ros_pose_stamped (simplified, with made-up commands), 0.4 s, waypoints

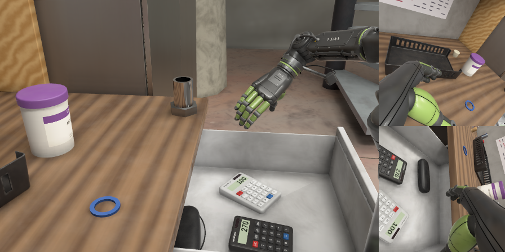R 250 -691 837, 38 -16 -91, 45 89 3, 96, tips 15 -26 115, 21 120 116, 4 119 117, -13 120 113, -29 117 93. L 509 45 1076, -18 -84 -51, -98 19 2, 96, tips 15 12 123, 21 -106 124, 4 -106 125, -13 -107 122, -28 -104 102. Camera 225 238 1260, 21 -87 -44, -97 -22 -2
right_pose: {position: {x: 0.2503, y: -0.6914, z: 0.8372}, orientation: {x: 0.227, y: 0.951, z: -0.032, w: 0.207}}
right_gripper: {position: 0.0960}
right_thumb: {thumb_x: 0.0155, thumb_y: -0.0256, thumb_z: 0.1153}
right_index: {index_x: 0.0206, index_y: 0.1195, index_z: 0.1158}
right_middle: {middle_x: 0.0045, middle_y: 0.1193, middle_z: 0.1171}
right_ring: {ring_x: -0.0127, ring_y: 0.1199, ring_z: 0.1134}
right_little: {little_x: -0.0286, little_y: 0.1166, little_z: 0.0927}
left_pose: {position: {x: 0.5091, y: 0.0451, z: 1.0758}, orientation: {x: 0.554, y: -0.668, z: 0.309, w: 0.388}}
left_gripper: {position: 0.0960}
left_thumb: {thumb_x: 0.0150, thumb_y: 0.0120, thumb_z: 0.1231}
left_index: {index_x: 0.0211, index_y: -0.1056, index_z: 0.1242}
left_middle: {middle_x: 0.0040, middle_y: -0.1062, middle_z: 0.1253}
left_ring: {ring_x: -0.0126, ring_y: -0.1069, ring_z: 0.1215}
left_little: {little_x: -0.0282, little_y: -0.1044, little_z: 0.1022}

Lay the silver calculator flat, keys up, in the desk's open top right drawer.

finished: true
